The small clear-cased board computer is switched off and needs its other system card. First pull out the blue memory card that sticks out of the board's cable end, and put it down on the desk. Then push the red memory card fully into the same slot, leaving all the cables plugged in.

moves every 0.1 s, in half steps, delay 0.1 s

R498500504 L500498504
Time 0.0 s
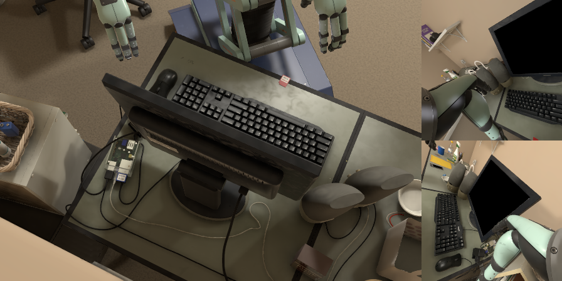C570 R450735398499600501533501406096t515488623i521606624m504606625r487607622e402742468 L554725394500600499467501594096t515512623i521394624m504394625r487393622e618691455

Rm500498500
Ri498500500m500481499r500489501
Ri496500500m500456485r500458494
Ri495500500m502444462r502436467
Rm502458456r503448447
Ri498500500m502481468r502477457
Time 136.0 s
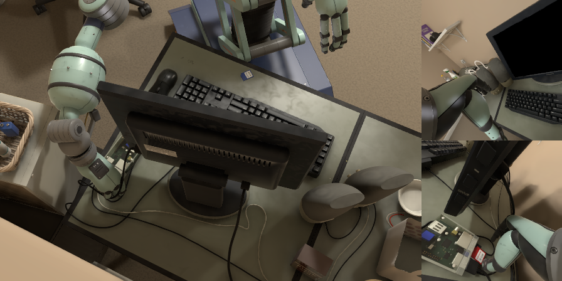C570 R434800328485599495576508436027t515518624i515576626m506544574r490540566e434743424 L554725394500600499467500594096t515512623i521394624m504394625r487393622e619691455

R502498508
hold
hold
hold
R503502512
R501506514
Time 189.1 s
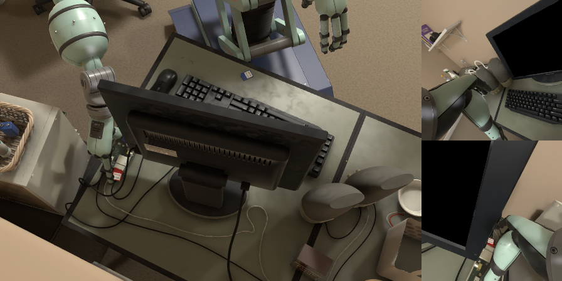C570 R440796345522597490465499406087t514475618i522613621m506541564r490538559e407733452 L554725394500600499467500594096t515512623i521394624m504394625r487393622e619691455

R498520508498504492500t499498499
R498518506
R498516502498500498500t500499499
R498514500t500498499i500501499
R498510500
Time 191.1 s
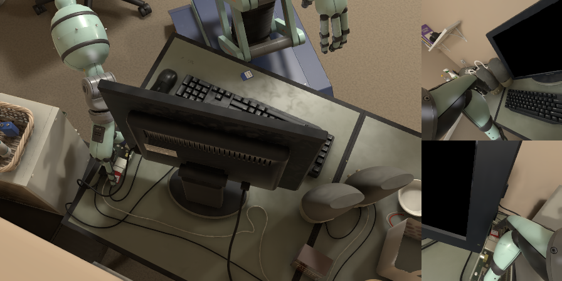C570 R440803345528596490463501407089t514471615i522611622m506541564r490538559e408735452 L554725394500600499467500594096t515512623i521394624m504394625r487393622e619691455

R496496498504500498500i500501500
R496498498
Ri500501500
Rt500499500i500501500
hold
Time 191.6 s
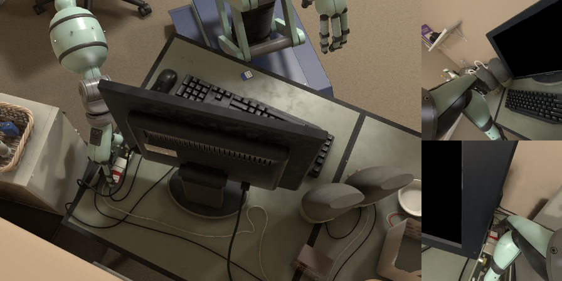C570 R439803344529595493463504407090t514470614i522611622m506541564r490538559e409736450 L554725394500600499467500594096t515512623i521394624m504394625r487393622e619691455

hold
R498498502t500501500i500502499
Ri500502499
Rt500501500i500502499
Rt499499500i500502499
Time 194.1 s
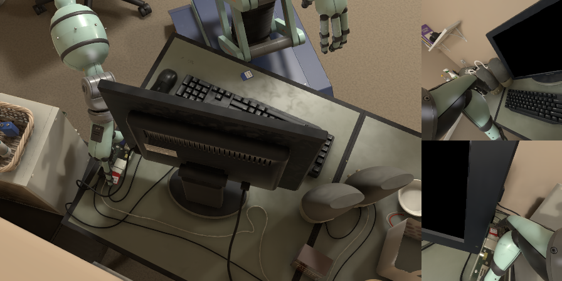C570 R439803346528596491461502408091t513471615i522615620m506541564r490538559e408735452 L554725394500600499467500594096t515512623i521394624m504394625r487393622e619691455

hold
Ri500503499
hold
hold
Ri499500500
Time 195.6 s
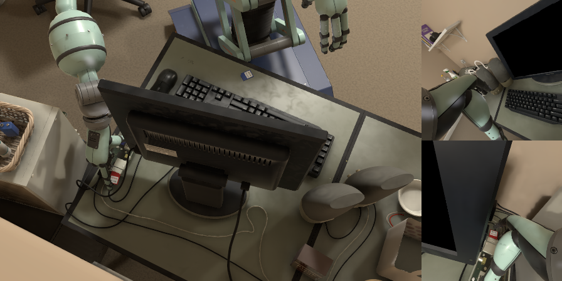C570 R439802343531595498462511408092t513471615i523616620m506541564r490538559e410738449 L554725394500600499467500594096t515512623i521394624m504394625r487393622e619691455

R498502504
hold
hold
R498498504
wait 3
R498498506
R501500510498500500500
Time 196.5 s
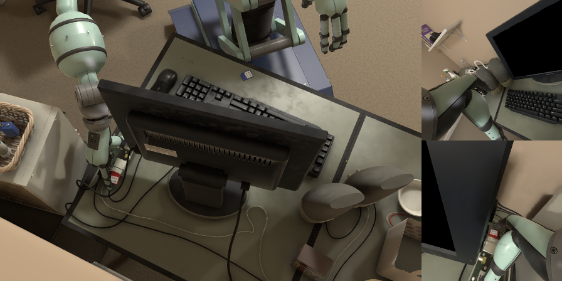C570 R439803344531595500462512408092t513471615i523616620m506541564r490538559e411738448 L554725394500600499467500594096t515512623i521394624m504394625r487393622e619691455

R501500510496500500500
R500500508
R500500508
R500498508
R500498508498500500500
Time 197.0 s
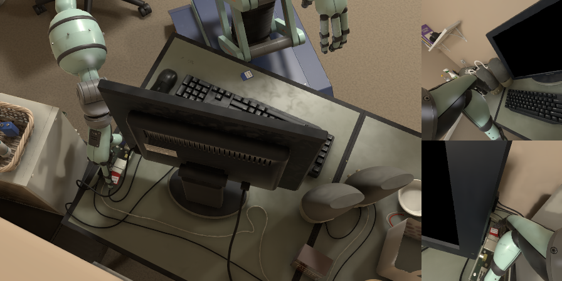C570 R439803345531595498462511408092t513471615i523617619m506541564r490538559e410737449 L554725394500600499467500594096t515512623i521394624m504394625r487393622e619691455

R500498508
hold
hold
Ri499499501
Ri498498501
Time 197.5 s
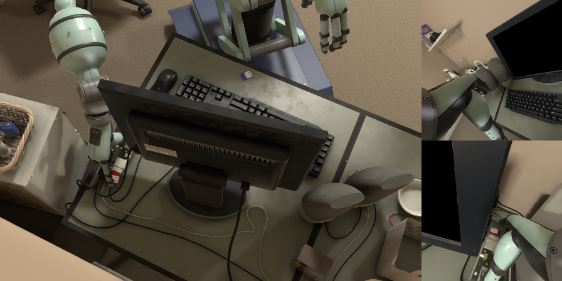C570 R439803346531595498462510408092t513471615i523617619m506541564r490538559e409737450 L554725394500600499467500594096t515512623i521394624m504394625r487393622e619691455

Ri498497501
Ri498500500
Ri499501500
Ri501501500
hold
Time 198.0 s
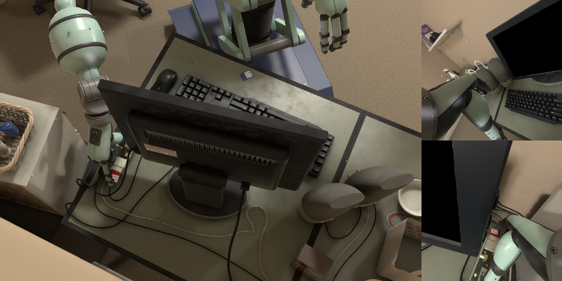C570 R439803346531595498462510408092t513471615i521615620m506541564r490538559e409737450 L554725394500600499467500594096t515512623i521394624m504394625r487393622e619691455

hold
R498498504498500502500
R498498506496500502500
hold
R498498506496502502500
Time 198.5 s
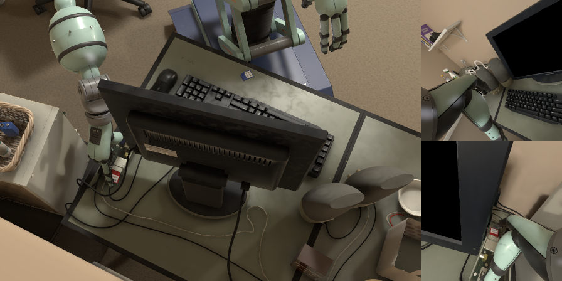C570 R439803346530595496462508408092t513471615i522616620m506541564r490538559e409736451 L554725394500600499467500594096t515512623i521394624m504394625r487393622e619691455

R500498506494502502500
R498498506494502500500
R498498506496502500500
R498498506496502502500
R498498504496502502500
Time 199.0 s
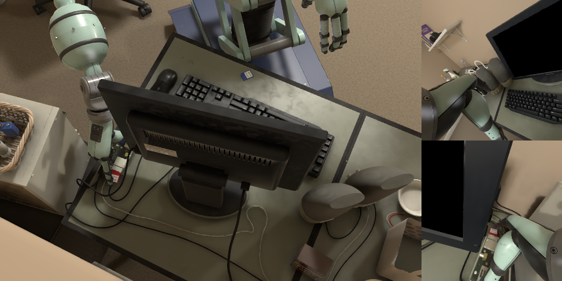C570 R439803346529596492460504408092t513471615i522616620m506541564r490538559e408735452 L554725394500600499467500594096t515512623i521394624m504394625r487393622e619691455

R498498504
R498498504498500500500
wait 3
R500498504
hold
hold
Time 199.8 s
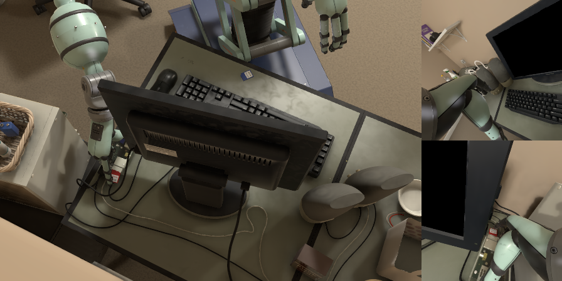C570 R439803347528596490460502408092t513471615i522616620m506541564r490538559e407734452 L554725394500600499467500594096t515512623i521394624m504394625r487393622e619691455

hold
R498496500t500499500
R500494498502500500500
R500496494504500498500t500499499
R498496492504498498500t500498499
R496498494504496498500t500498499
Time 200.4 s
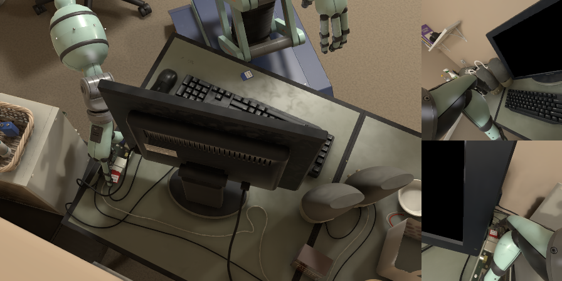C570 R439802345529596493461505408091t513473616i522616620m506541564r490538559e409736451 L554725394500600499467500594096t515512623i521394624m504394625r487393622e619691455

R498500496t500499499
R498498500500498500500t500498499
R498498502
Rt500499499
Rt499498499
hold
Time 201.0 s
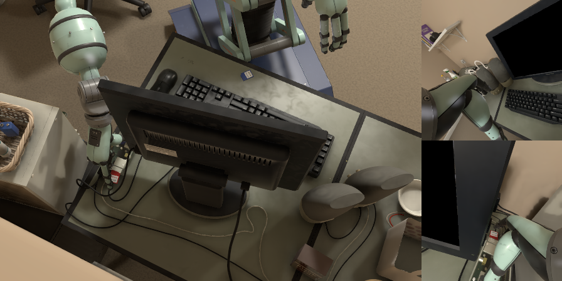C570 R439802344529595495462506408091t514472616i522616620m506541564r490538559e409737450 L554725394500600499467500594096t515512623i521394624m504394625r487393622e619691455

Rt500499499
Rt500498499
hold
Rt500499499i500499500
Rt500498499i500497501
hold
Ri500497501
Ri500497501
hold
Ri500497501
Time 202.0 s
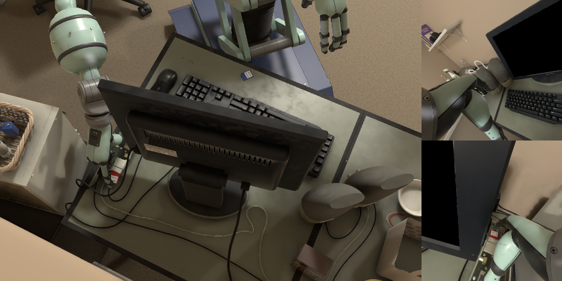C570 R439802344529595495462506408087t514474617i522611621m506541564r490538559e409737450 L554725394500600499467500594096t515512623i521394624m504394625r487393622e619691455

hold
Ri500497501
Rt499498499
Ri499497501
hold
Rt499498499
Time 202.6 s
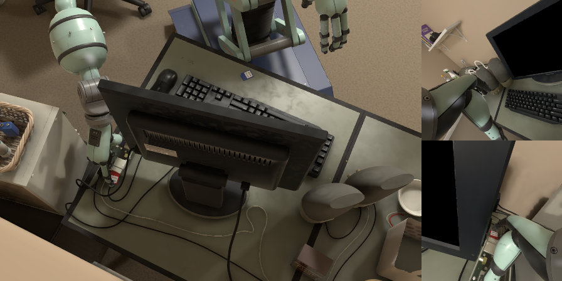C570 R439802344529595495462506408084t514475618i522608622m506541564r490538559e409737450 L554725394500600499467500594096t515512623i521394624m504394625r487393622e619691455

Rt500498499i500497501
hold
R498498504t500498499
R498498504498502500500
R498496504496502502500
hold
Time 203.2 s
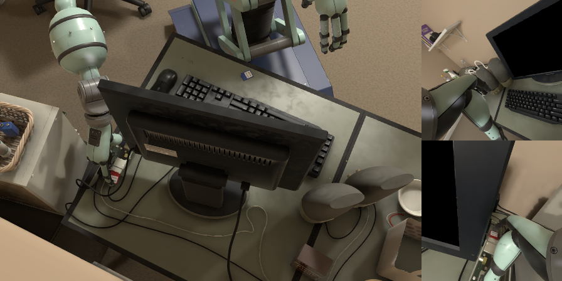C570 R439802344529595494462506408084t514475617i522607623m506541564r490538559e409737450 L554725394500600499467500594096t515512623i521394624m504394625r487393622e619691455

R500498504498500500500t501498499
R500498504
R498498504
Rt499498499
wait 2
Rt499498499
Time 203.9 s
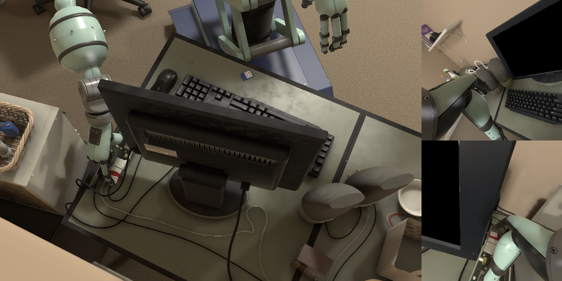C570 R439802344529596492462504408082t514476618i522606623m506541564r490538559e409736451 L554725394500600499467500594096t515512623i521394624m504394625r487393622e619691455

hold
Rt500498499
Rt500498499
hold
Rt500498499
Rt499498499
hold
hold
Rt499498499i500503499
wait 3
Ri500501500
hold
Ri500501499
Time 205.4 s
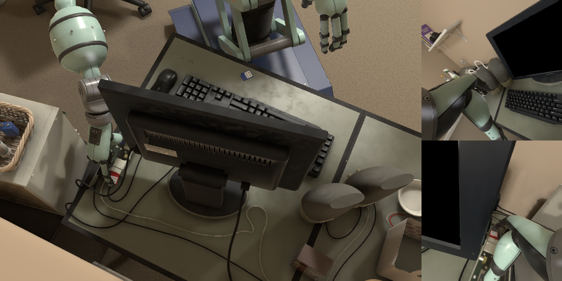C570 R439802344529596493462504408084t514476618i522609622m506541564r490538559e409736451 L554725394500600499467500594096t515512623i521394624m504394625r487393622e619691455

Rt499499499i500502499
hold
Rt500501501i500499501
Ri500499500
Rt500503501i501500500
Rt500501501i500501500
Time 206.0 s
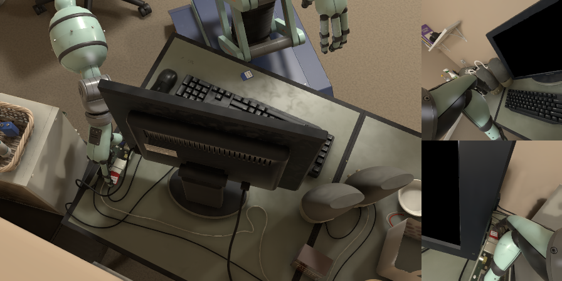C570 R439802344529596492462504408083t514477619i522609622m506541564r490538559e409736451 L554725394500600499467500594096t515512623i521394624m504394625r487393622e619691455

Ri500499500
Rt500496498i500499501
Rt500498499i501503499
Rt499497499i500503499
Rt499498499i500503499
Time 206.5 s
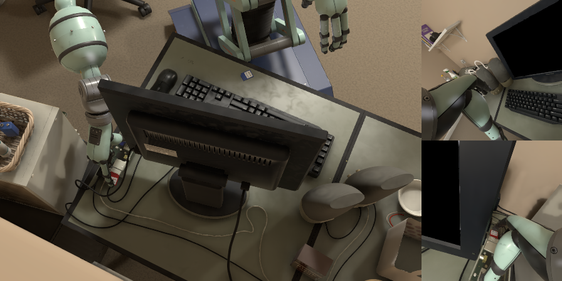C570 R439802344529596493462504408085t514475618i522611622m506541564r490538559e409736451 L554725394500600499467500594096t515512623i521394624m504394625r487393622e619691455

Rt499499499i500503499
Rt499498499
Rt500498499
Rt500497499i500501500
Rt500498499
Rt500498499
Rt500498499
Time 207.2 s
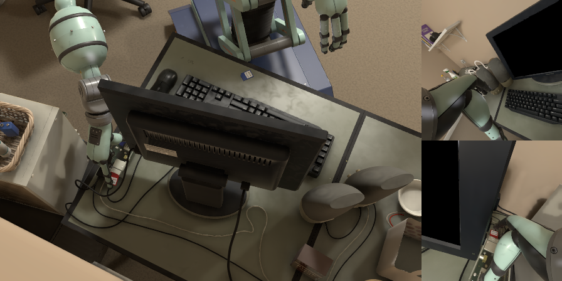C570 R439802344529596492462504408084t514479619i522614621m506541564r490538559e409736451 L554725394500600499467500594096t515512623i521394624m504394625r487393622e619691455

Rt500498499
Rt500498499
Rt499496498i500502499
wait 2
Ri500502499
hold
R498500502500502500500t500496498i501502499
R498502500502502500500i501502499e517518479
R498502500504502498500i500502499
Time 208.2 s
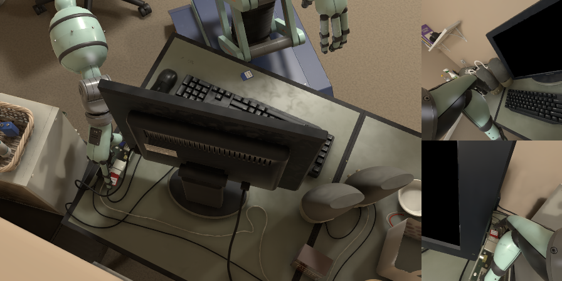C570 R439803344529596493461505408088t513476618i523617619m506541564r490538559e409736450 L554725394500600499467500594096t515512623i521394624m504394625r487393622e619691455

R498502500504502498500i500502499
R498504500504502498500i500502499
R498502500502502498500i500502499
Rt499495497i500502499
R498500502500502500500i500502499
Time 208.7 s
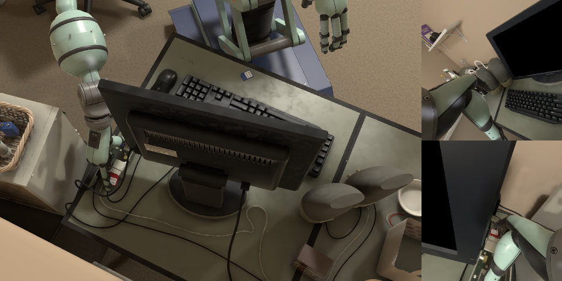C570 R439803343530595495460508409090t513475617i523620618m506541564r490538559e410737449 L554725394500600499467500594096t515512623i521394624m504394625r487393622e619691455

Rt499495497i500502499
Rt500499500i500502499
Ri500502499
Rt500499500i500502499
hold
